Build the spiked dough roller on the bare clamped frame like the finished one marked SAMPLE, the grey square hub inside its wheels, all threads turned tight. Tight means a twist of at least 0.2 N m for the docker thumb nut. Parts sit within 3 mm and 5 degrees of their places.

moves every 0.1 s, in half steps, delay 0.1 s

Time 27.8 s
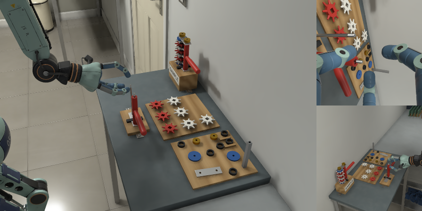C538 R472645470587543523548427451040t500472647i524514646m476514647e388538459

R462478523458482518500
R453480522460480520500
R446480523460476522500
R450482523462476523500
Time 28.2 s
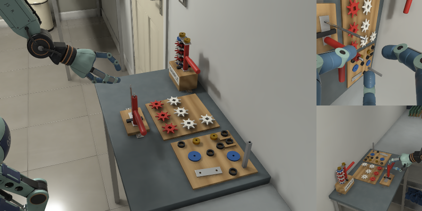C538 R462640475577561518563424483040t500472647i524514646m476514647e369530460

R461486525464474524500
R473490528465472525500
R481490526468472525500
R480492528471470527500
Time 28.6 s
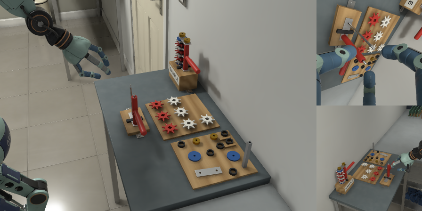C538 R454638480562578513576437516040t500472647i524514646m476514647e356527459

R479494529474468531500
R479494529475470532500
R480494525477470533500
R479494522480468535500
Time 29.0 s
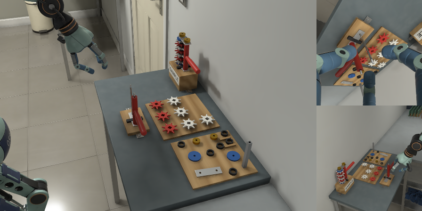C538 R449636486540591508580460545040t500472647i524514646m476514647e356527459

R479496522482468536500
R480498521484468537500
R479500518487470539500
R466502524492476532500
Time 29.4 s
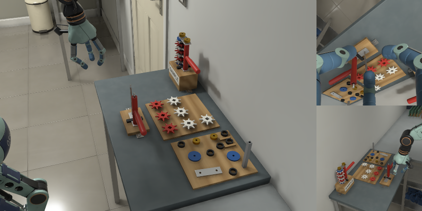C538 R443635490513599503573489567040t500472647i524514646m476514647e364529462

R442504532496486518500
R429504531497494508500
R436504524
R458506514
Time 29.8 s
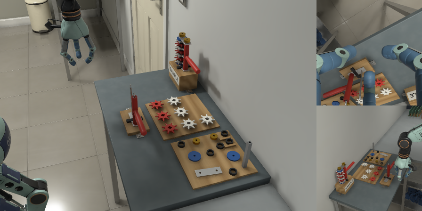C538 R431636496501600500567500574040t500472647i524514646m476514647e364529463

R482504506
hold
hold
Rm499500500
Rt500492503i507504503m493504502
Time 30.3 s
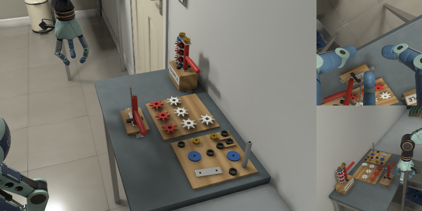C538 R427636497500600500568500574040t500472647i524514646m476514647e362528462

Rt500478504i522513505m478513504
Rt500461503i535521503m464521502
Rt500458498i538522497m465520498
Rt500472496i526515495m474515495
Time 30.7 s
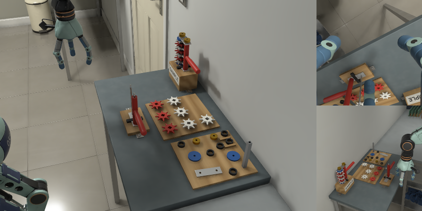C538 R427636497500600500568500574104t500440652i552530652m448530651e362529462

Rt500484496
hold
hold
hold
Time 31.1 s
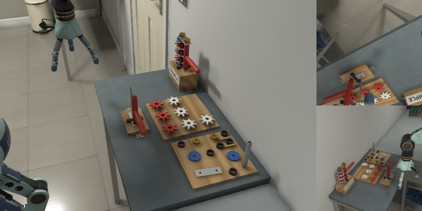C538 R427636497500600500568500574142t500417647i570541647m430541647e362529462

Rt500501500 B505496500
B514490499
B523482499
B531476499
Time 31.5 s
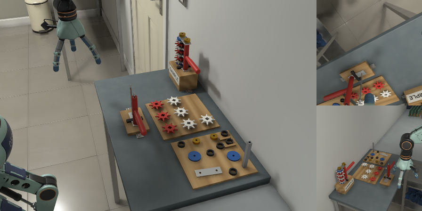C538 R430636496501600500568500574142t500418647i571541647m430541647e365529461

B538471498
B542468498
B544467498
R501500498 B543468498
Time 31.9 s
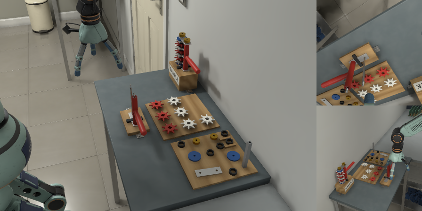C538 R451636488500600500568500573142t500418647i571541647m430541647e383528454

B541470498
B536473498
B529478498
B521484499
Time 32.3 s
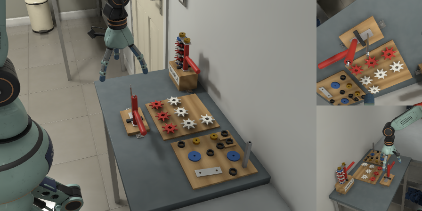C538 R472637480500600500569500573142t500418647i571541647m430541647e404528447

B512491499
hold
hold
hold
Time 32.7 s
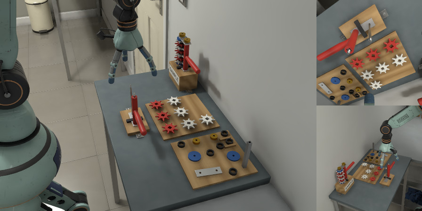C538 R477636478500600500569500573142t500418647i571541647m429541647e411528444

hold
hold
hold
hold
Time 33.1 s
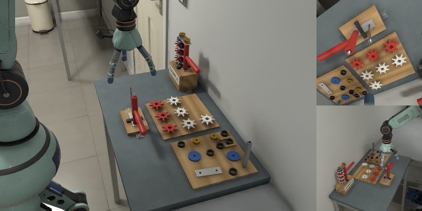C538 R477636478500600500569500573142t500418647i571541647m429541647e411528444

R515508483t500505500i496498500m504497500
R532518468t500512500i490494500m511494500
R540524462i490494500m510494500
R543524461t500509499i491495499m509495499
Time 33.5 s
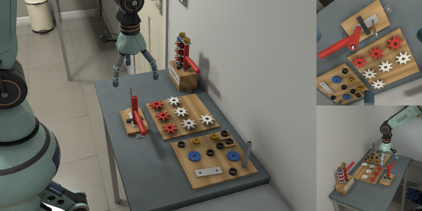C538 R481639474500600500569500573130t500427647i563536647m437536647e413529444

R543524458t500506500i491495500m510494500
R543524458t500505500i491495500m510494500
R543524458t500506500i490494500m511494500
R542524460t500507500i490494500m510494500
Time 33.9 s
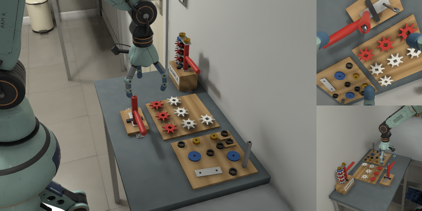C538 R490644465499600501569500573106t500435647i552530647m449529647e421531446

R543524458t500508500i490494500m510494500
R542524460t500508500i490494499m510494497
R542526460t500509499i490494494m510494492
R543526458t500509500i490494490m509495492
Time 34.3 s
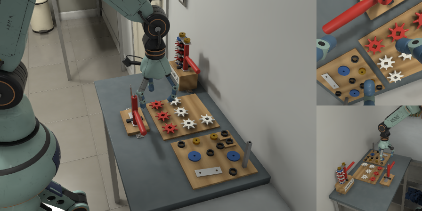C538 R499649456499600501569500573080t500445647i539523646m462522645e430534445

R543524458t500509500i495497494
R543522458t500512493i496498494m504498494
R542524460t500512490i497499496m502499496
R542524460t500510492i499500500m500500499
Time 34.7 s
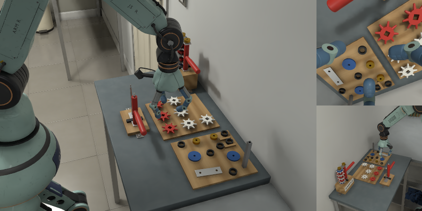C538 R508655446499600501569500573057t500460643i530517637m471517636e439539443

R542524460t500506500i493496496m506496497
R542526460t500497503i499499499m500500499
R542526460t500499499
R542528460t500501495
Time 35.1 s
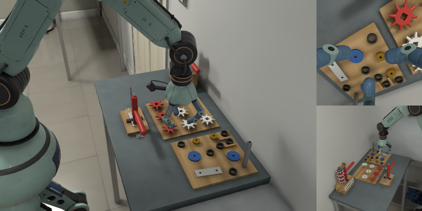C538 R518660437499600501569500573049t500464640i527515634m473515634e448544440

R539534463t500502495i502501500m499501501
R536538466t500501497
R530544471
R524552477
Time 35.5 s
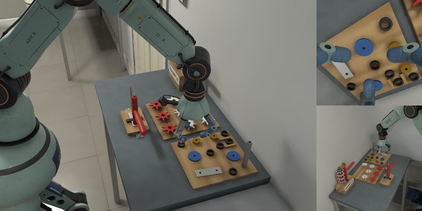C538 R526668430499600501569500573051t500467635i529517634m471517635e456552437

R517554485
R510548492
R502528497
R500510500
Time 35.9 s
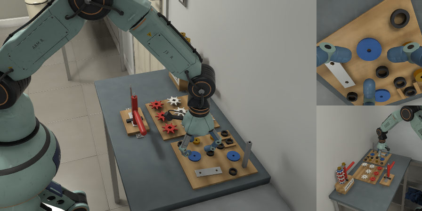C538 R529679427499600501569500573051t500467634i529517634m471517635e463559435

R498500499498500499500
R500500500
hold
hold
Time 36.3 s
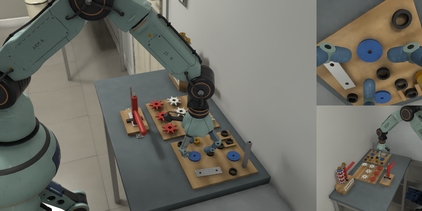C538 R529679426500600500569500573051t500467634i529517634m471517635e464559435

hold
R499518502
R499536502
R499540502
R500532500
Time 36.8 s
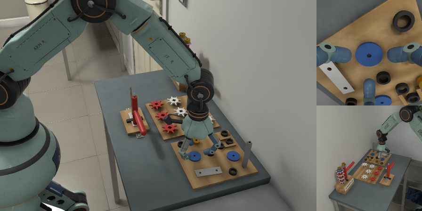C538 R529683427500600500569500573051t500467634i529517634m471517635e465561435

R500520500
hold
hold
Rt500505498i495498498m504498498
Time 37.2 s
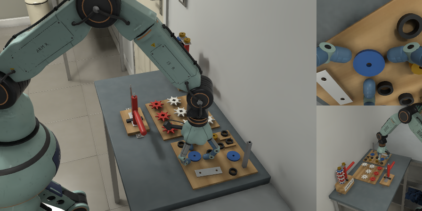C538 R529687427500600500569500573051t500467634i529517634m471517634e467564435

hold
Ri496498499
Rt500501500i496497500m505497500
Ri496497500m504497500
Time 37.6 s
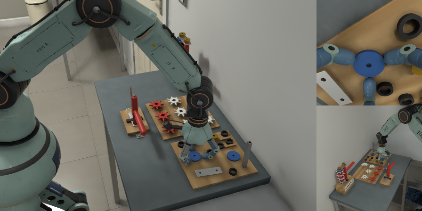C538 R529687427500600500569500573042t500471632i525515633m475515633e467564435

Rt500501500i496497500m504497500
Rt500506500i495497500m505497500
Ri499500500m501500500
Rt500501499i497499498m503499498
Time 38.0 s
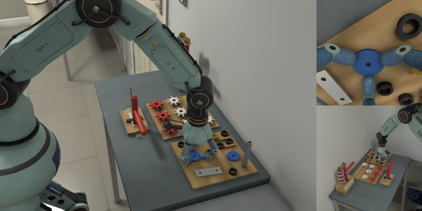C538 R529687427500600500569500573035t500473633i521512633m479512634e467564435

Rt500502497i494496496m505497496
hold
Rt500503498
Rt500504498m506497497
Rt500505498i493497497m507497497
hold
R500498500
R497480501
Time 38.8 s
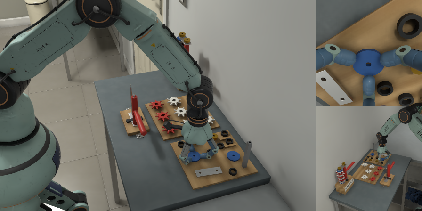C538 R529687427500600500569500573035t500473632i521512632m479512632e467564435

R495456504
R483432515
R472420530
R455424545
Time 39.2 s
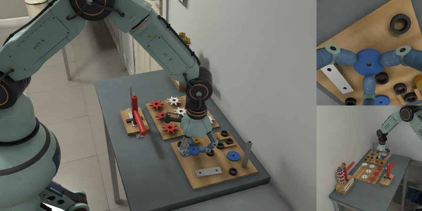C538 R527678428500600500569500573034t500473632i521512633m479512633e463558436

R443438557
R434450565
R429456569
R428458570
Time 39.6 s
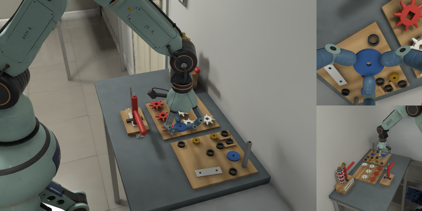C538 R516664440501600499569500573034t500473632i521512633m479512633e449546441

R428460570502500501500
R429460571
R429460571
R429460569
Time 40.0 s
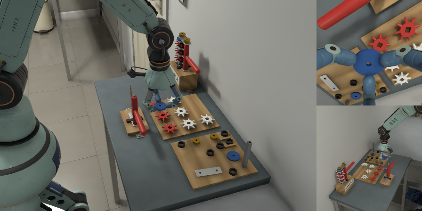C538 R500655455501600500569500573034t500473632i521512633m479512633e434537446

R428462570
R427468572
R433478566
R449502551
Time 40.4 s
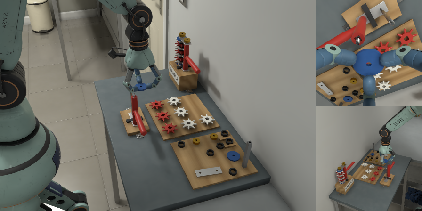C538 R484647471501600499569500573034t500473632i521512633m479512633e420531447

R468522532
R486522515
hold
hold
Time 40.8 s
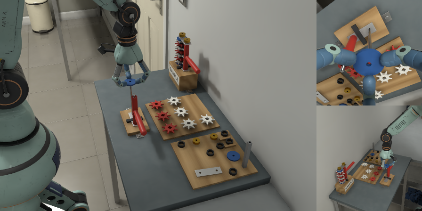C538 R477650478501600499569500573034t500473632i521512633m479512633e418531448

hold
R501500503503500499500
R502504504506500499500
R502510501
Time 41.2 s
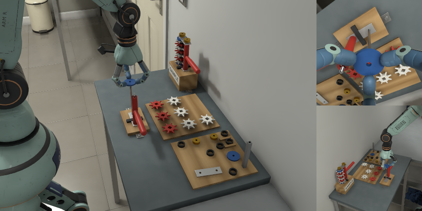C538 R477650478501600500569499573034t500473632i521512633m479512633e418531448

R500516500
R500520500i494495496m507497496
R500524500
R498538499
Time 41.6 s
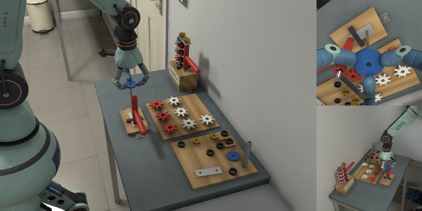C538 R477653479501600502569498573034t500473632i521512633m479512633e420531448

R500552500
R500562500
R500564500
R498556499
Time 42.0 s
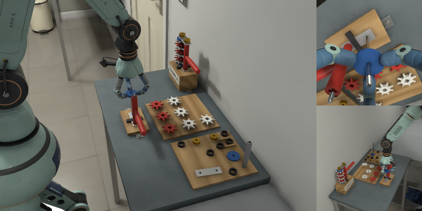C538 R477664479501600502569498573034t500473632i521512633m479512632e427534452

R498544499t500503498i495497497m505498497
R500526500t500501499i498499499m502499499
Rt500499500i501501500m499501500
Rt500497500i503502500m497502500
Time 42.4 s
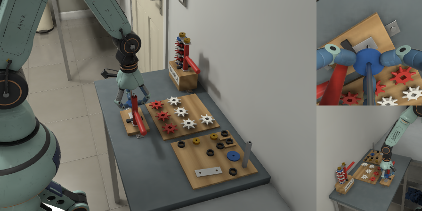C538 R477673479501600502569498573035t500473632i521512633m479512632e434538455

Rt500495500i505503500m495503500
Rt500497500m495503500
Ri503502500
hold
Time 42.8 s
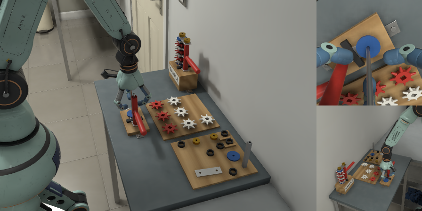C538 R477673479501600502569498573044t500469632i525514633m475515632e434538455

Rm499500500
hold
hold
R500490500
R500482500
